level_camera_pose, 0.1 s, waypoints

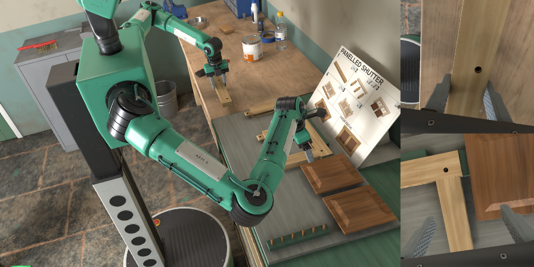R 215 885 899, 25 97 5, 19 0 -98, 94. L -71 917 1454, 0 100 0, 98 0 19, 45. Base. Camera 1870, -11 64 76, 98 18 0
R554721475525597505519500402094 L482729613500600500598500519045 B500500500

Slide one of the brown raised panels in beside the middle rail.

R560717457502600501520500402094 L482729613500600501598500519035
